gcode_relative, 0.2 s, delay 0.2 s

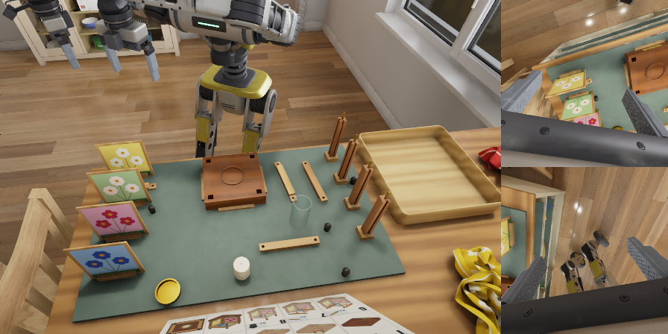R 371 -331 303, 0 0 -100, -54 -84 0, 110. L 400 -65 328, 0 0 -100, 0 100 0, 110. Base. Camera 918 474 732, -61 -25 -75, -38 92 0

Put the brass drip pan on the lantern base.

M100 (base) 12.0 -0.1 -0.6
